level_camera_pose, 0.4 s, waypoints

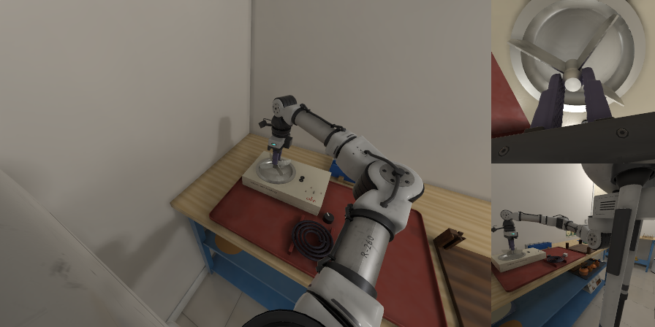R 127 441 564, -1 100 0, 50 0 86, 21. Base. Camera 566, 0 63 77, 100 0 0
R532610391499600500550500586021 B500500500

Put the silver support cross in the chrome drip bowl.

R532611392501600500550500586001 B499500500
